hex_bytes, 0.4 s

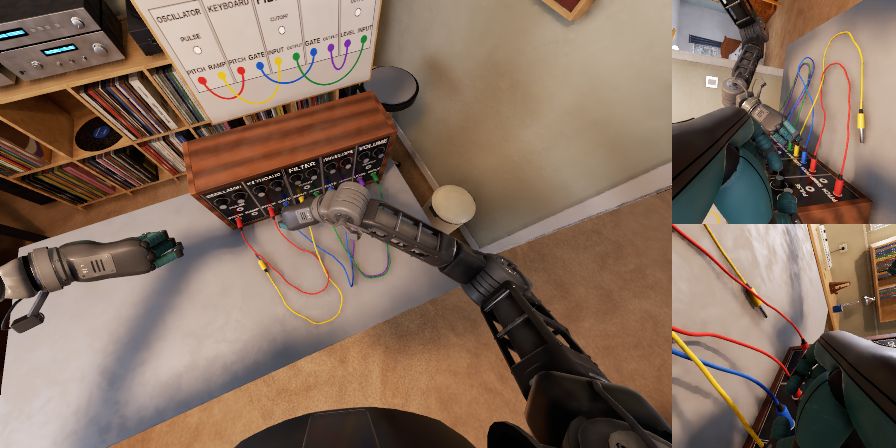R -109 580 263, -23 81 55, -92 0 -40, 14, tips 17 26 106, 17 68 108, 6 44 74, -10 40 66. L -346 438 137, 4 75 66, -100 1 6, 14, tips 17 -27 107, 17 -67 108, 6 -43 75, -10 -40 66. Base. Head -5 68. Camera 1516, 0 93 37, 100 0 0

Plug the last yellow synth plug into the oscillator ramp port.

98BBE56B571B7D66D9DC4800800800800800800800800800800800800800800800800800800DAD800800800800800800800800800800800800800800800800800
